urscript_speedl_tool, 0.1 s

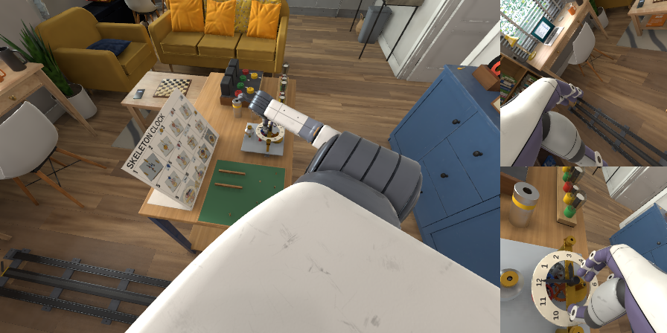R 89 612 644, 0 100 0, 60 0 80, 43, tips 15 18 125, 24 75 125, 7 76 125, -10 41 66, -21 39 60. L -477 244 113, 0 100 0, 78 0 -62, 96, tips 15 12 123, 21 -106 124, 4 -106 125, -13 -107 122, -28 -104 102. Base. Head -52 55. Camera 737, 0 82 57, 100 0 0

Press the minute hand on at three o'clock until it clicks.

speedl(in_tool([-0.003, -0.014, 0.001, 0.00, 0.00, 0.00]), a=5) # right
rq_move(142) # right
set_thumb([0.000, 0.000, 0.000]) # right
set_index([0.000, 0.000, 0.000]) # right
set_middle([0.000, 0.000, 0.000]) # right
set_ring([0.000, 0.000, 0.000]) # right
set_little([0.000, 0.000, 0.000]) # right
speedl(in_tool([0.000, 0.000, 0.000, 0.00, 0.00, 0.00]), a=5) # left
rq_move(0) # left
set_thumb([0.000, 0.000, 0.000]) # left
set_index([0.000, 0.000, 0.000]) # left
set_middle([0.000, 0.000, 0.000]) # left
set_ring([0.000, 0.000, 0.000]) # left
set_little([0.000, 0.000, 0.000]) # left
set_base([0.000, 0.000, 0.00])
set_head([0.00, 0.00])
